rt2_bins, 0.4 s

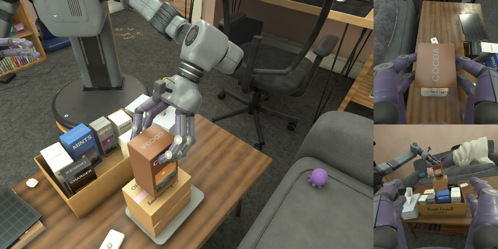R 544 -74 343, 58 81 -7, 79 -58 -22, 151, tips 22 -87 176, 22 87 176, -22 87 176, -22 -87 176. L 882 384 310, 45 -47 -76, -72 -70 0, 75, tips 22 47 176, 22 -47 176, -22 -47 176, -22 47 176. Camera 1269 421 755, -72 7 -70, 8 100 2

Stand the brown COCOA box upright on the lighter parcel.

0 128 128 128 128 128 128 0 128 128 128 128 128 128 128 128 128 128 128 128 128 127 122 128 128 128 154 128 128 128 128 128 128 128 128 128 128 128 128
